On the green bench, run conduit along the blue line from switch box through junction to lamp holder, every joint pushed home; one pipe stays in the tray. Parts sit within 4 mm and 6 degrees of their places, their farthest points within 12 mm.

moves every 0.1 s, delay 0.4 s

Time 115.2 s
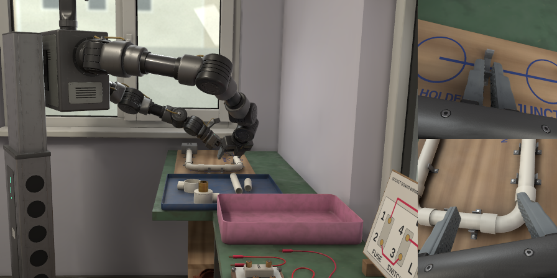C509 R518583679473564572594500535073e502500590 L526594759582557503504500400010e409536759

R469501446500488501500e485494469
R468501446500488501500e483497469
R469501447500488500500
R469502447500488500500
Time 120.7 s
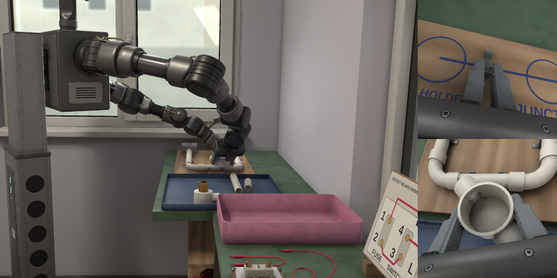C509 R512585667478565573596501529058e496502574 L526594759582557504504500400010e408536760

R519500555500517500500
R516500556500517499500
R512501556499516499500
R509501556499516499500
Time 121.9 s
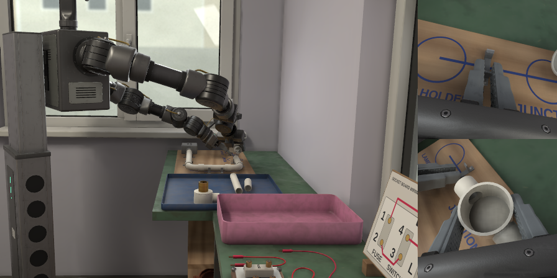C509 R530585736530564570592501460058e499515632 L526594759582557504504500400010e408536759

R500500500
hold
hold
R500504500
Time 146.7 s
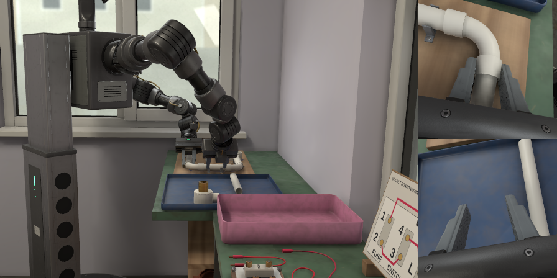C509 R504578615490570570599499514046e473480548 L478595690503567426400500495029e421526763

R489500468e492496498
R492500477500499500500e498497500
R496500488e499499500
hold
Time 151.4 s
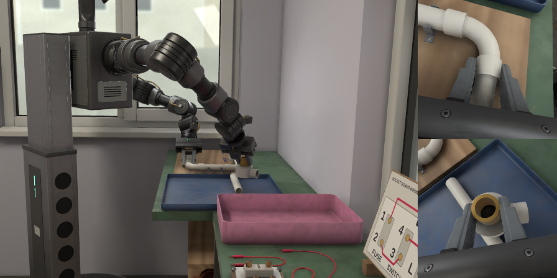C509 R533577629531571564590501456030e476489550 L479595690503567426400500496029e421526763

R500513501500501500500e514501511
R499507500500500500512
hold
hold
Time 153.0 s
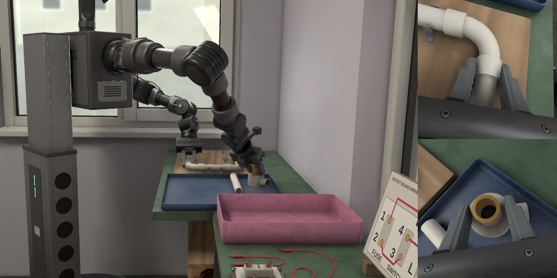C509 R543588641541571558581500442042e496492564 L479596690503567426400500496029e421526763

R499498501501480500500
R499498501502480500500
R499498501502480500500
R498499500501481500500
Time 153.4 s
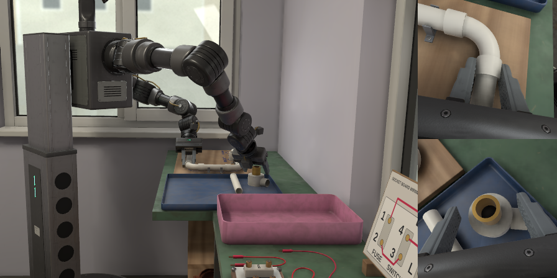C509 R543588641530569565591500458073e495492564 L479596690503567426400500496029e421526763

R499499501501481499500
R499499501502480500500
R498500500502480500500
R498500500502480500500
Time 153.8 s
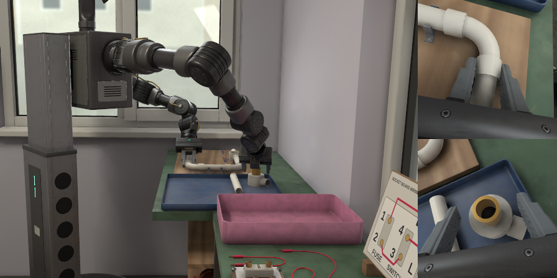C509 R542587642510568573599501486073e498492566 L479596690503567426400500496029e421526763

R499500500501481500500
R499500500501481500500
R498501500501482501500
R498501500501485501500
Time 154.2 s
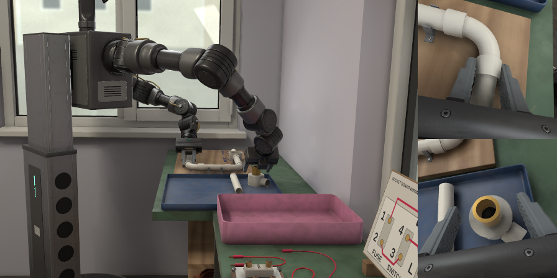C509 R542587642487566574599500517073e504494573 L479596690503567426400500496029e421526763

R499501500500489500500
R499500500500492500500
R499500500500495500500
hold
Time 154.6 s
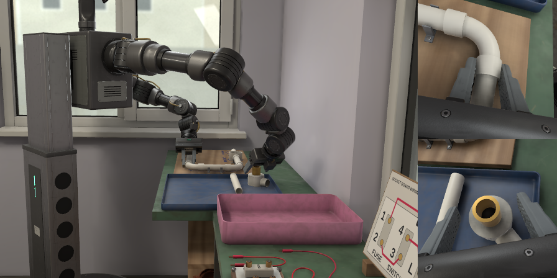C509 R541587642470564570592500539073e509496580 L479596690503567426400500496029e421526763

hold
hold
R500503499
R500508499
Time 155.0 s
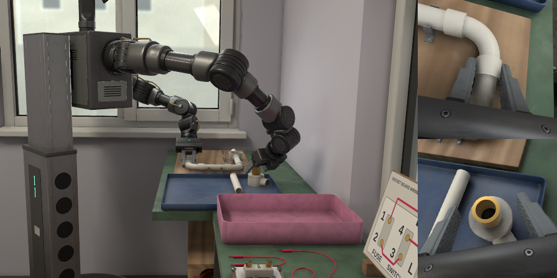C509 R541587642463564567588500548073e513497586 L479596690503567426400500496029e421526763

R500512500
R500514500
R499515500
R499515500
R500512500
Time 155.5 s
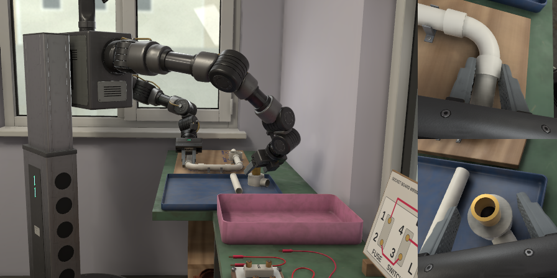C509 R541589642463564567588500548073e513497586 L479596690503567426400500496029e422526763

R500509500
hold
hold
hold
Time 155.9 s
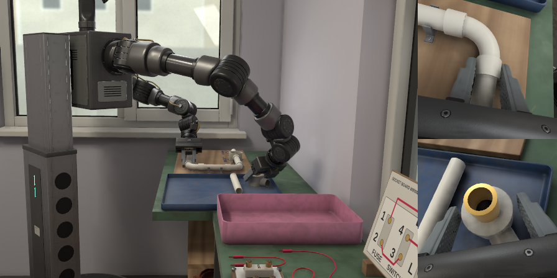C509 R541595642463564567588500548073e514501589 L479595690503567426400500496029e421526763

R499500500500500500460
R500500500500500500460
R500500500500500500460
R500499500500500500460
R499499500500500500490
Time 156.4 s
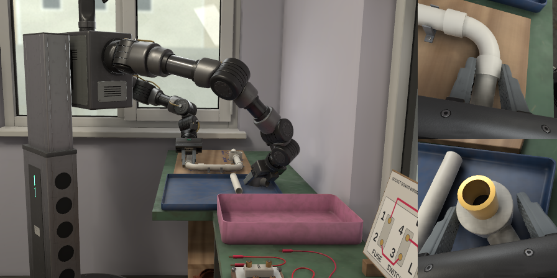C509 R541597642463564567588500548073e514503590 L479595690503567426400500496029e421526763

R500500500500500500490
R500500499500500500490
hold
hold
hold
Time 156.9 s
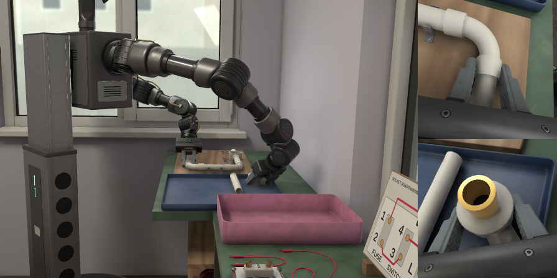C509 R541597642463564567588500548058e514503590 L479596690503567426400500496029e421526763

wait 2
R499492501
R499484503
R499474510500502500500
R497471520500504500500
R494476535500507500500
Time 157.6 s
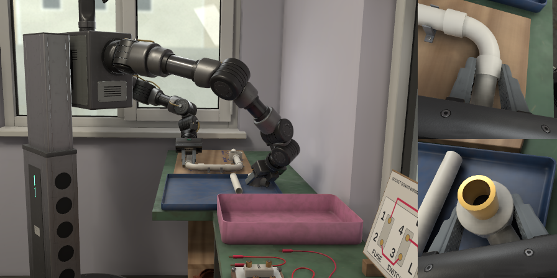C509 R541597642463564567588500548058e514503590 L479596690503567426400500496029e421526763

R492485548500509500500
R492493555501510500500
R492497557501510500500
R491499558501510500500
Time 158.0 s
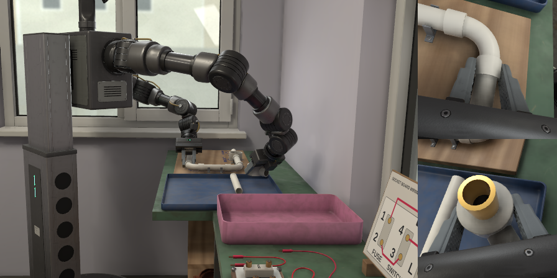C509 R540588647466565568590500544058e513497586 L479596690503567426400500496029e422526763

R491499558500510500500
R491499558500511500500
R491500557500511500500e512507526
R491500556500510500500
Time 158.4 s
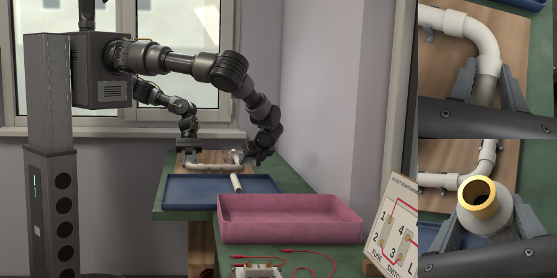C509 R537585670475564573595500532058e513497586 L479596690503567426400500496029e421526763

R491499557501510500500
R491500557500510499500
R491500556500510499500
R492499556500510500500
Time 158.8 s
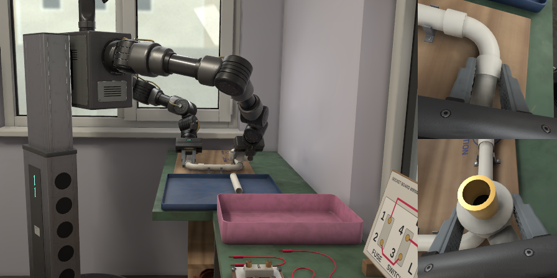C509 R532585696487564575599501516058e518501598 L479596690503567426400500496029e421526763

R491499556500510500500
R491499556500511500500e506510548
R491499555500511500500e504508552
R491499556500510500500
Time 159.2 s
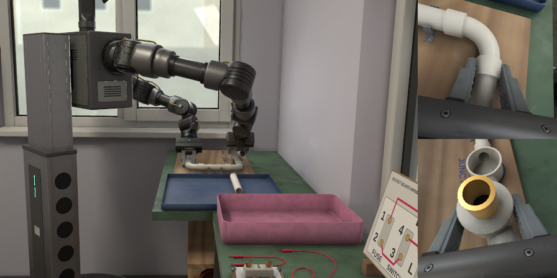C509 R529585717497564576600500504058e521505609 L479596690503567426400500496029e421526763

R491499556500510499500
R491499556500510499500
R491500554500510500500
R492501548500509500500
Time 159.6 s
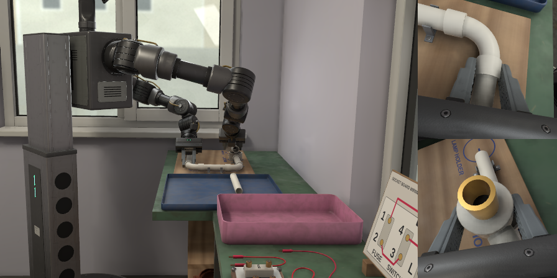C509 R525585740508565576599501489058e523510629 L479596690503567426400500496029e421526763

R493502541500508500500
R495503530500505499500
R496504520500503499500
R498503509500502500500
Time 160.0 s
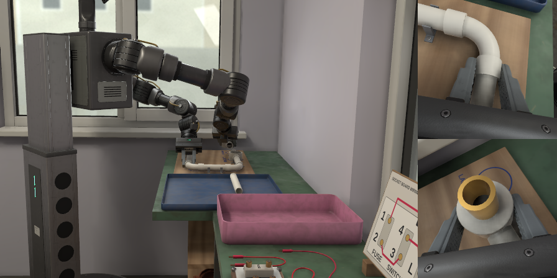C509 R522585763519565574597501475058e521514651 L479596690503567426400500496029e422526763

hold
hold
hold
R500503501
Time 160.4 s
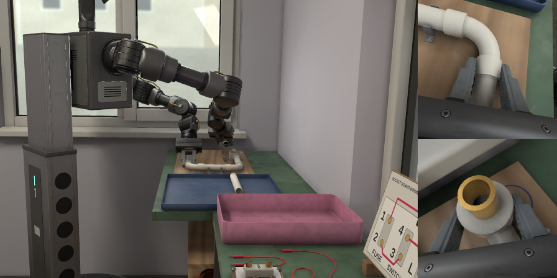C509 R519587774524565572595500468058e516517665 L479596690503567426400500496029e422526763

R500507502 L499501499
R500511502501499499500
R500513502
R500514504
R500513506
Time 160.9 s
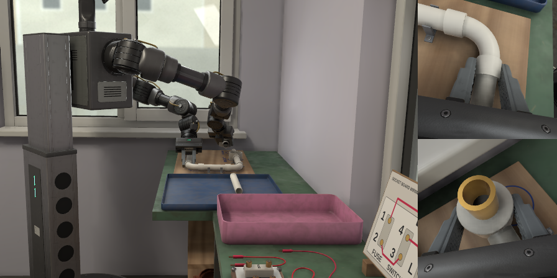C509 R520587775524565572595500468058e515517666 L479596690503567426400500496029e421526763

R501508510
R502504514
R506501514
R509500511
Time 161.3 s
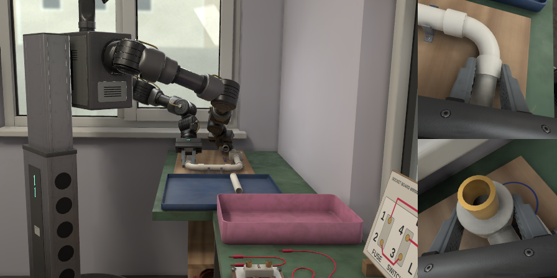C509 R520593776524564573595500469058e512522669 L478596690503567426400500496029e421526763

R513499506
R515499502
R515499500
R512500499
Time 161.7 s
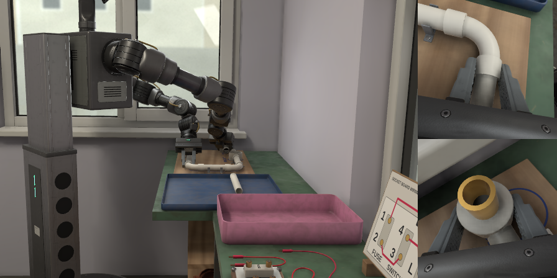C509 R521595781524564573595500469058e509523674 L478596690503567426400500496029e421526763

R508500497
R505500495
R503500494
R501500495
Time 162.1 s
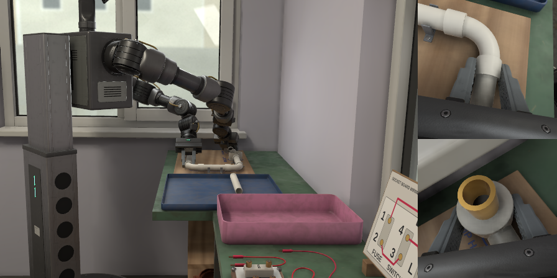C509 R527595783524564573595500469058e509522675 L478596690503567426400500496029e421526763

R499500495
R499500495
R500500494
R500500494 L500500500
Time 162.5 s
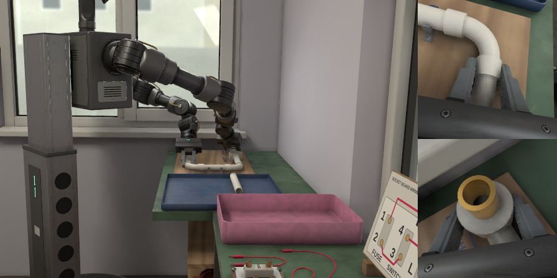C509 R529595781524564573595500469058e510522674 L478596690503567426400500496029e421526763

R500500492
R500501492 L501501502
R501502490 L501502503500499500500
R501503489499501500500 L502503505501497500500
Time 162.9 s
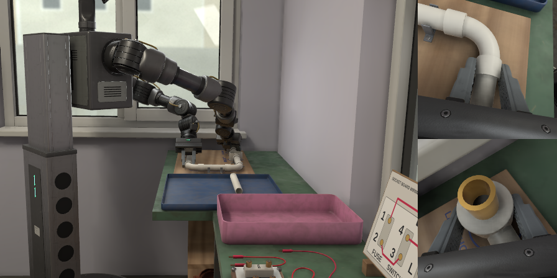C509 R529595780524564573595500469058e511522672 L478596690503567426400500495029e421526763

R501505487498501500500 L503504507
R501506486 L504505509501496500500
R502507486498501501500 L504506511501495500500
R502508487 L505507512501494500500
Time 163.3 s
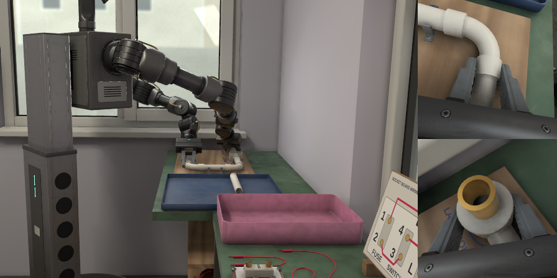C509 R529595778524563574595500469058e511522670 L478596690503567426400500495029e421526763

R503508486 L506508514
R503509485 L506509515503494500500
hold
R503509485496501501500
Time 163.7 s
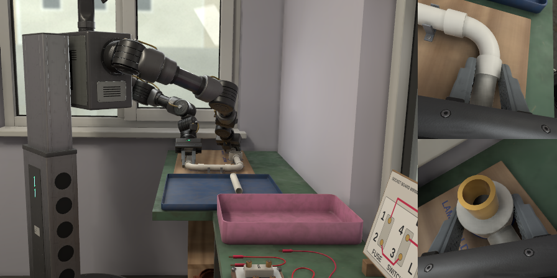C509 R529596776524564573595500469058e512522668 L478596690504566425400500494029e421527764

hold
hold
R502507489496501501500 L504507511504498500500
R501505493 L502505508504500500500
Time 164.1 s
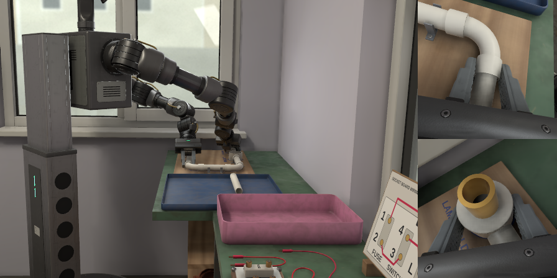C509 R529595776525562574595500468058e512523668 L478596690506565424400500492030e420528764

R501502496497501501500 L501503504504502500500
R501501499 L500501501504502500500
R501500501 L499500500503502500500
R500500502499500500500 L499500499
R500500502
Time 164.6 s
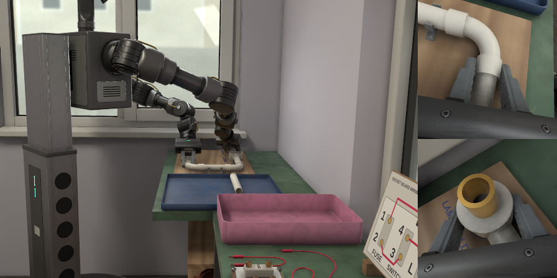C509 R529595776525562574595500468058e512523668 L478596690505565424400500493029e420528764

R499500503
L499500499
R499500502
hold
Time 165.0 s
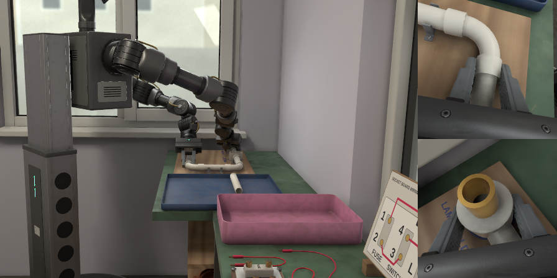C509 R529595776525564573594500467058e512522669 L478596690504567426400500495029e421526764

R500500500
L499500499
R500500499
hold
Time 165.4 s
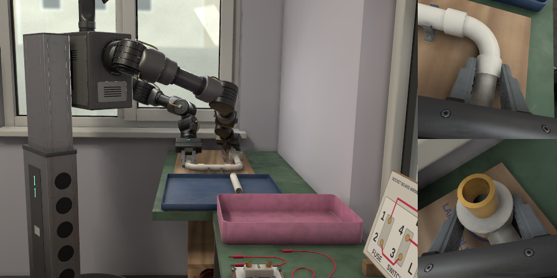C509 R529595777525564573595500468058e512522669 L478596690504567426400500495029e421526764

R500500499
hold
R500500499500500500516 L499500499500501500516
hold
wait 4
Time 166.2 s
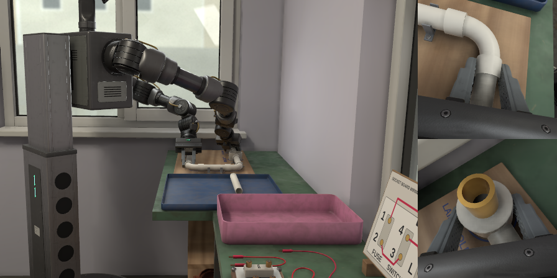C509 R529596776525564573595500467067e512522669 L478596690503567426400500496029e421526764

hold
hold
hold
hold
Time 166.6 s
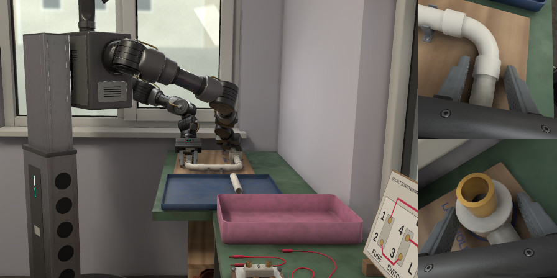C509 R529595776525564573595500468074e512522669 L478596690503567426400500496045e421526763

R500492498 L500494500
R500483496e508485495 L500486500
R500471493e512478490 L500477500
R500464488 L497471499
R500460477 L490466496
R500461466 L483465493
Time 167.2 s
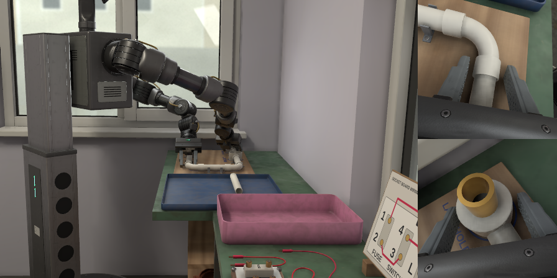C509 R529595776525564573595500468074e512522668 L478595690503567426400500496045e421526764

R501467462 L477471490
R501474464 L476479490
R500482472 L480486492
R500488481 L485491494
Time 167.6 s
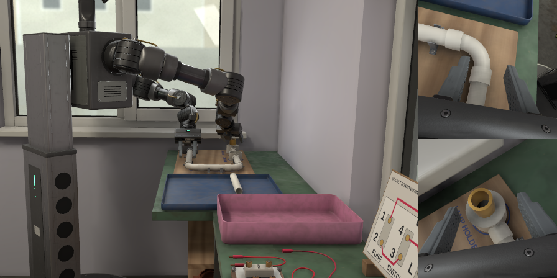C509 R529581771525563573595500467074e518512661 L477584690503567426400500496045e421521769

R500494490 L492496497
hold
hold
hold
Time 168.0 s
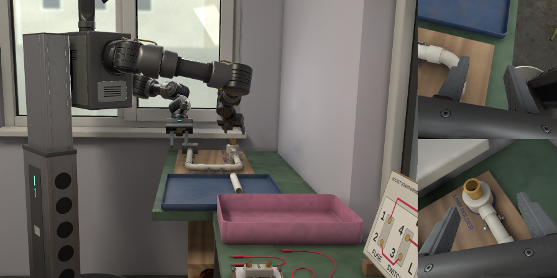C509 R529569756525563573595500467074e524505646 L468574686503568426400501496045e417520775

R500500500
hold
hold
hold
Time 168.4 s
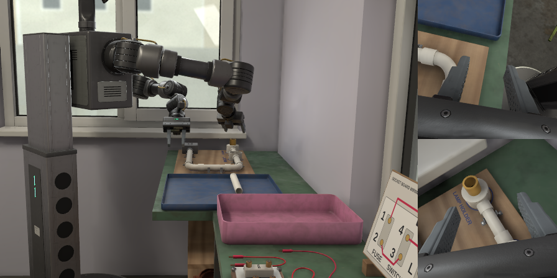C509 R529568754525564573595500467074e524504644 L466573685503567426400500496045e417521776

hold
hold
hold
hold
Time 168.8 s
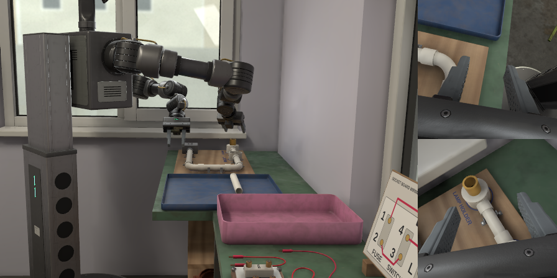C509 R529568754525564573595500468074e524504644 L466573685503567426400500496045e417521776

hold
hold
hold
hold
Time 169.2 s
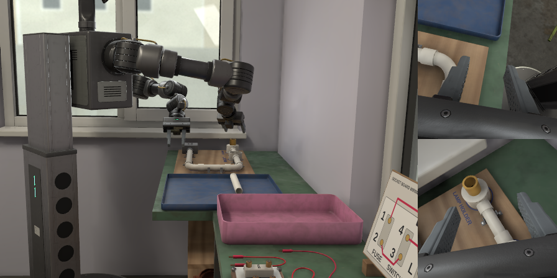C509 R529568754525564573595500468074e524504644 L466573685503567426400500496045e417521776

done
